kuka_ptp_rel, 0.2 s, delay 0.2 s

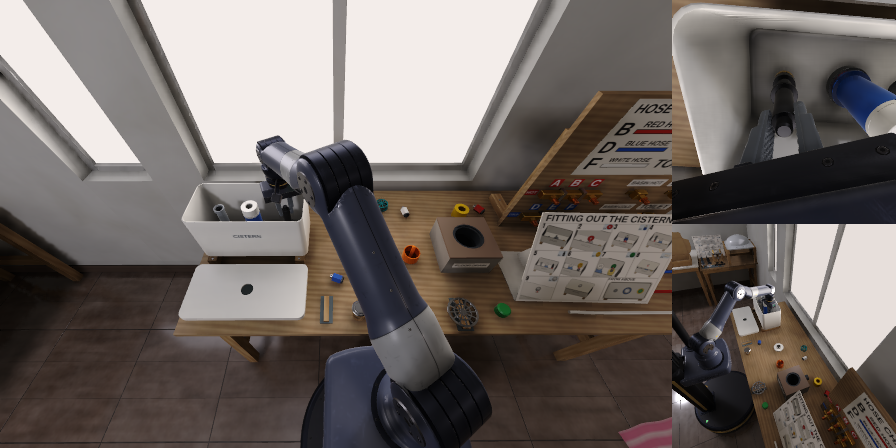R joints -32 60 49 0 72 10, 579 320 183, -1 0 -100, -37 93 0, 23. Torso joints 532. Base. Camera 18 155 802, 63 0 -78, 0 -100 0

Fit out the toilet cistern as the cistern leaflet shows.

PTP_REL {A1 0.03, A2 -0.02, A3 0.09, A4 0.11, A5 -0.17, A6 25.54}
GRIP(14.4)
